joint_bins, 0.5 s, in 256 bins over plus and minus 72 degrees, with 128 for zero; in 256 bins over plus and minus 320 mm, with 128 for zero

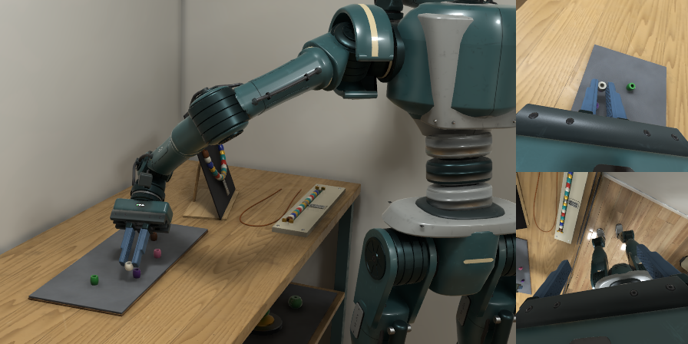R joints 97 4 -73 110 103 -104 108, 284 49 361, 0 0 -100, 0 -100 0, 110. L joints -55 60 27 90 43 -99 -35, 37 651 54, -69 30 -66, 42 91 -2, 14. Torso joints 494. Base. Camera -1216 732 601, 93 -24 -28, -24 -97 4

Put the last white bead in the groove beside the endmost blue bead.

128 128 128 128 128 128 128 255 136 114 142 166 143 127 135 29 128 128 128 128
